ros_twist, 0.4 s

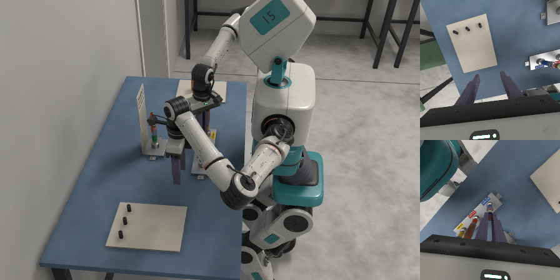R 329 104 1016, 0 0 -100, 73 68 0, 11. L 352 368 1047, 0 0 -100, 0 -100 0, 61. Base. Camera 78 1370 2008, 13 -77 -62, -98 -18 1

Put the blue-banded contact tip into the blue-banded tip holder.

right_twist: {linear: {x: 0.001, y: 0.001, z: 0.002}, angular: {x: -0.01, y: -0.01, z: -0.62}}
right_gripper: {position: 0.027}
left_twist: {linear: {x: 0.000, y: 0.000, z: 0.000}, angular: {x: 0.00, y: 0.00, z: 0.00}}
left_gripper: {position: 0.061}
cmd_vel: {linear: {x: 0.000, y: 0.000}, angular: {z: 0.000}}
